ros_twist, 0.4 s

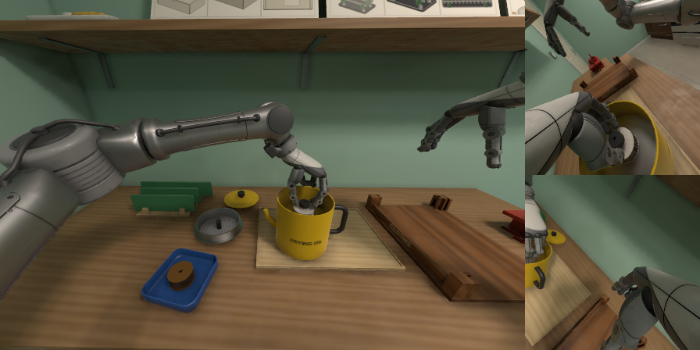R 409 -536 293, 0 0 -100, 100 0 0, 104, tips 9 -10 133, 25 112 135, 7 113 135, -11 113 131. L 508 -234 152, 1 2 -100, 22 98 2, 33, tips 14 -26 134, 26 -75 135, 7 -75 135, -11 -43 69. Base. Head -14 24. Camera 144 -25 411, 89 -22 -41, -24 -97 0

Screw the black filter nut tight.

right_twist: {linear: {x: -0.001, y: -0.002, z: 0.000}, angular: {x: 0.00, y: 0.00, z: 0.00}}
right_gripper: {position: 0.104}
right_thumb: {thumb_x: 0.000, thumb_y: 0.000, thumb_z: 0.000}
right_index: {index_x: 0.000, index_y: 0.000, index_z: 0.000}
right_middle: {middle_x: 0.000, middle_y: 0.000, middle_z: 0.000}
right_ring: {ring_x: 0.000, ring_y: 0.000, ring_z: 0.000}
left_twist: {linear: {x: 0.000, y: 0.001, z: -0.001}, angular: {x: -0.01, y: 0.00, z: 1.90}}
left_gripper: {position: 0.033}
left_thumb: {thumb_x: 0.000, thumb_y: 0.000, thumb_z: 0.000}
left_index: {index_x: 0.000, index_y: 0.000, index_z: 0.000}
left_middle: {middle_x: 0.000, middle_y: -0.002, middle_z: 0.003}
left_ring: {ring_x: 0.000, ring_y: 0.001, ring_z: 0.004}
cmd_vel: {linear: {x: 0.000, y: 0.000}, angular: {z: 0.000}}
head: {pan: 0.00, tilt: 0.00}
